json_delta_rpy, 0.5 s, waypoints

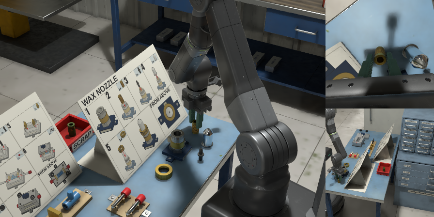R 443 -217 45, 0 0 -100, -96 27 0, 29. Base. Camera -357 892 1083, 53 -62 -58, -76 -65 -1

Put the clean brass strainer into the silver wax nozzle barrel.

{"arm": {"position": {"x": -1.1, "y": 4.3, "z": 16.1}, "rotation": {"roll": -0.1, "pitch": 0.0, "yaw": -3.9}, "grip": 0.00}}
